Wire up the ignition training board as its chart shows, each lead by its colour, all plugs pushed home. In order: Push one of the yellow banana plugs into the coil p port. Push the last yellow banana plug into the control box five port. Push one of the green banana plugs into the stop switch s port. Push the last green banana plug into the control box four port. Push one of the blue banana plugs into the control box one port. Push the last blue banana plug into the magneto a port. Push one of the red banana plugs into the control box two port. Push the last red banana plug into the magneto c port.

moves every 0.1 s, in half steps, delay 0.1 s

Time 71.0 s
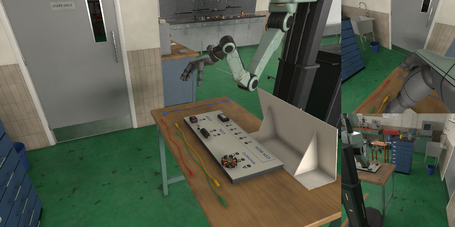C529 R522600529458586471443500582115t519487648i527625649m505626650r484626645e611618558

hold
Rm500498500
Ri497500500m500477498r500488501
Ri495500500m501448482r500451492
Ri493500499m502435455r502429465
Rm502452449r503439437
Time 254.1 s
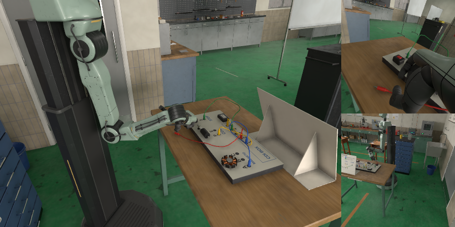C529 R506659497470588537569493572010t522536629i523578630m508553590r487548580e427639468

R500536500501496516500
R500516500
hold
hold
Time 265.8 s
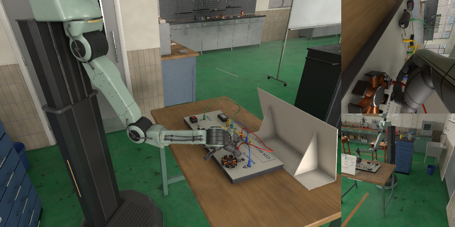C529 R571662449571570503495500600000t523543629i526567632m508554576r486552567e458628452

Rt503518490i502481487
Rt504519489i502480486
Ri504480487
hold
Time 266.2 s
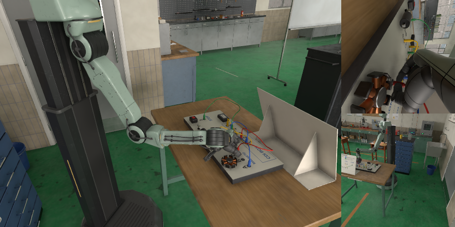C529 R571663449571570503495500600000t523543629i525567632m508554576r486552567e458628452

hold
R501502498t502512494i502488492
R501498498t500502499i500498499
R501494498501500502500t500499500i500501500
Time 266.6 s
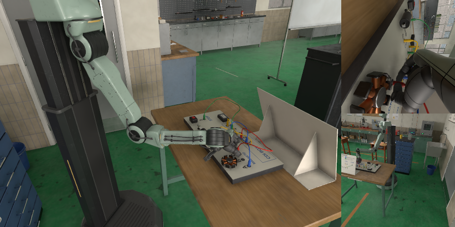C529 R571663449571571503495500600000t523543629i525567632m508554576r486552567e458628452

R503486497499500504500
R505482496499500504500t500498500i500501500
R506484498499500504500t500498500i500501499
R504486499499500504500t500496500i500503499
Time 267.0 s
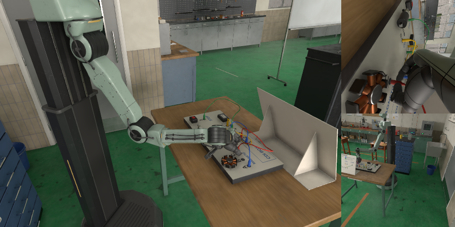C529 R571660449569573503495500600001t523542629i525570633m508554576r486552567e460627451

R504486499501500504500t500497500i500503499
Rt500499500
Rt500501500i500502500m500499503r500499503
R500500500m500499507r500498507
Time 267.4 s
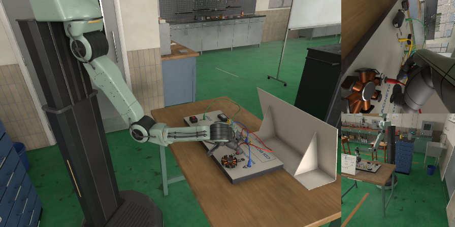C529 R572658449567574503495500600005t523539629i524573631m508554576r486551567e461626450

Rt500505500i500495499m500498513r500497512
Rt499505500i500494499m500499511
hold
Rt500504500
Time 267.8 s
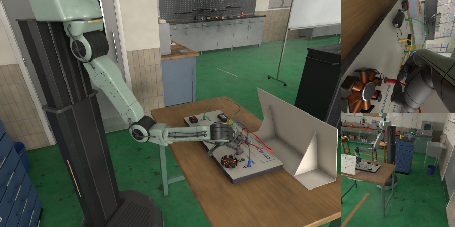C529 R572658449567574503495500600000t522544629i524569631m508552589r486548579e461626450

Ri500500499
Rt500499500i500499500
Rt501506496i502492496m500500498r500500498
Rt502512492i503486492m500499496r500500496
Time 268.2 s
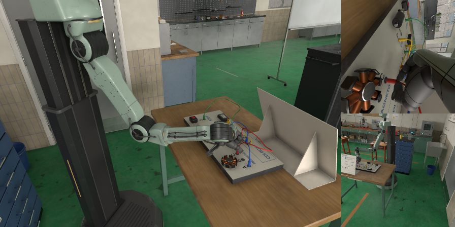C529 R572658449567574503495500600000t522545629i524569631m508552590r486548580e461626450

Rt503518489i504481489
Rm500500496r500500496
Rm500500496r500500497
Rm500500496r500500497
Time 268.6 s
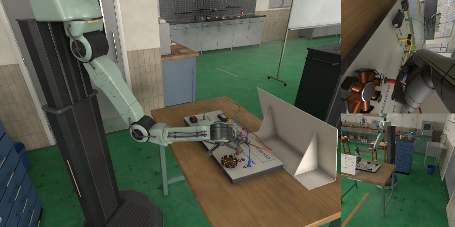C529 R572658449567574504495499600000t522545629i524568631m508552585r486548575e461626450

R499504498t503519489i504481488m500500496r500501497
R501510496m500500496r500501497
R501516496
R501522496m500500497r500501497
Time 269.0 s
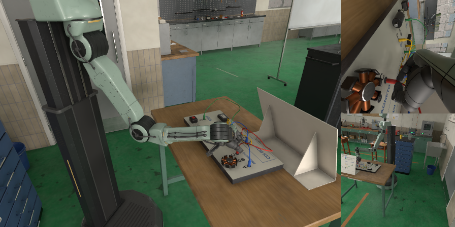C529 R572658449567574504495499600000t522545629i524568631m508552580r486549571e461626450

R501528496499500502500
R501528496m500501498r500501498
R499524496
R499524496m500502499r500502499
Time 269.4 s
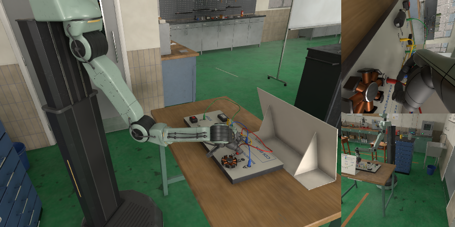C529 R572659449567574504495499600000t521546629i524569631m508552577r486550568e462626450

hold
hold
hold
hold
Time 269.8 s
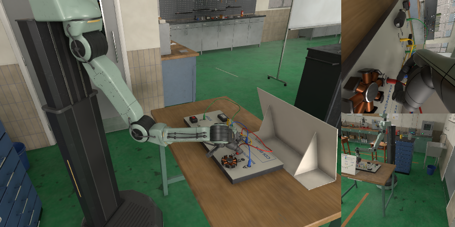C529 R572660449567574504495499600000t521546629i524569631m508554576r486552568e461626450

R499512498
R499502498500500500500t504518489
R499500498t503512493i503487492m500499503r500499502
Rt501499498i500499497m500500507r500497508
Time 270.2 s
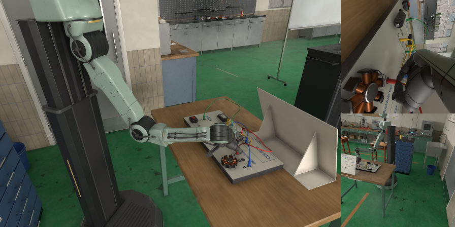C529 R572659449567574504495499600000t522546629i525568631m508554577r486552568e461626450

Rt501490501i499508499m500499512r500498507
R499502498t500488501i498510499m500498509r500497509
Rt500490501i498510501r500499506
Rt500496500i499504501m500500503
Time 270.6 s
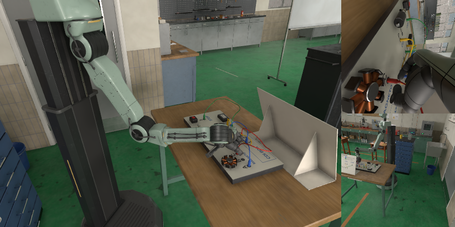C529 R572660449567574504495499600010t522535629i523578630m508552588r487548578e461626450

Rt500500499i500500501
R496496501i500499500
R483478499
R464458498
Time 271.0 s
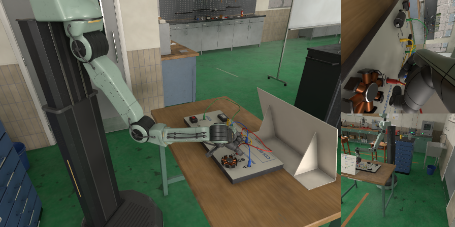C529 R570657449567574503495499600011t522535628i523578631m508552590r486548580e460627450

R445438497500502500500
R443422496499506502500t500498501i500502500
R486418487498520507500t500494501i499505500
R540424480495538512500t500491501i499508500
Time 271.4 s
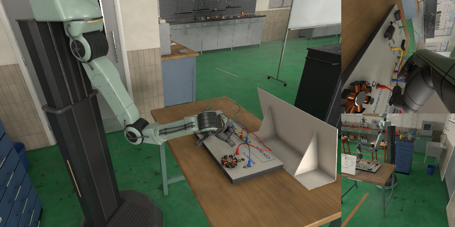C529 R561641447566575497503501600014t522533629i523580631m508552590r486548580e456629451

R578432473497546511500t500490500i499510500
R580440474498548507500t500493500
R521448486500546500500t500496499
R454454499503542495500
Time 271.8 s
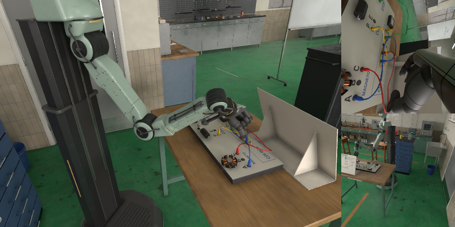C529 R574628441556579474538503592028t522523629i522590631m508552590r486548580e465624452

R420460505505538494500
R415468508506538492500
R424478510506534492500
R438486508503522495500
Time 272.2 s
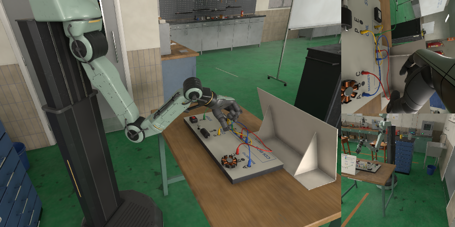C529 R556620442551577463562496578029t522523628i522590631m508552590r486548580e451632458

R456490505502510499500
R477496500
hold
R500502500500500500500
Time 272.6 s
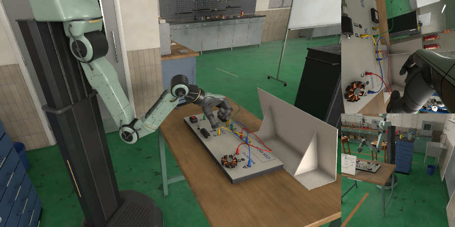C529 R550619442550577461566495575029t522523628i522590631m508552590r486548580e447634459

hold
hold
R500500500
hold
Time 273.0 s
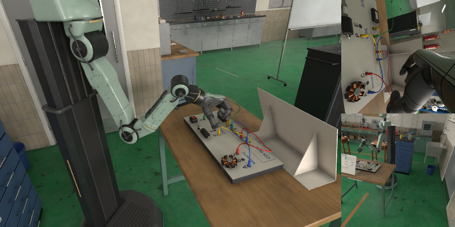C529 R550619442550577461566495575029t522523628i522590631m508552590r486548580e447634459

hold
hold
hold
hold
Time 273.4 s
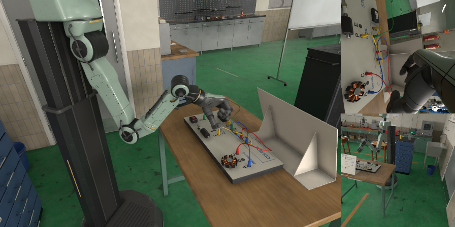C529 R550619442550577461566495575029t522523628i522590631m508552590r486548580e447634459

hold
hold
hold
hold
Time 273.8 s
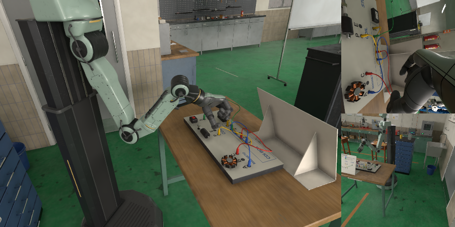C529 R550619442550577461566495575029t522523628i522590631m508552590r486548580e447634459

done
